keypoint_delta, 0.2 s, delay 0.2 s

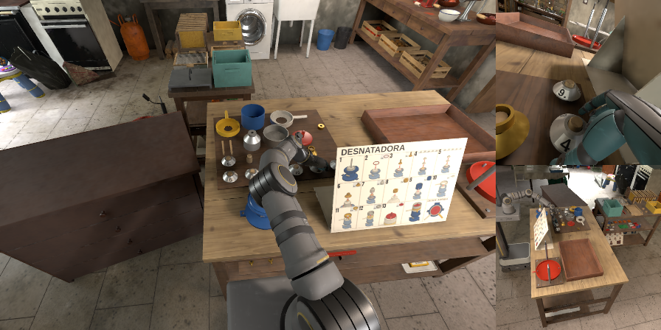R 285 712 614, 19 90 40, 92 -2 -39, 50, tips 12 -3 104, 12 82 105, 5 36 62. Base. Head -6 49. Camera 741, 0 75 66, 100 0 0

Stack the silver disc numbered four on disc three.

R500500500512500495488501505t500508500i500491500m500500500 B500500500
